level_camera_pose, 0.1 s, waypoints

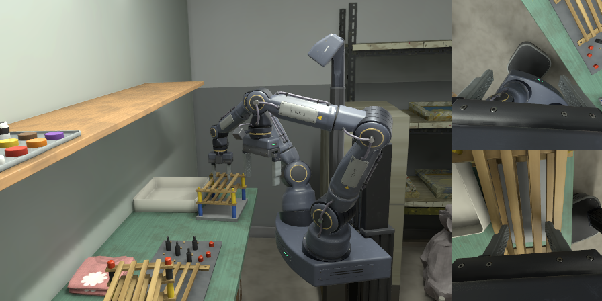R -45 620 1992, 0 100 0, 97 0 -23, 60. L 88 383 1212, 0 100 0, -62 0 79, 110. Base. Camera 793, -1 24 97, 100 4 0
R489655748500600500597500477060 L522596553500600500438500579110 B500500500

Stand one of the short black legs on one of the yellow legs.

R487648742500600500598500478060 L522596553500600500439500579110
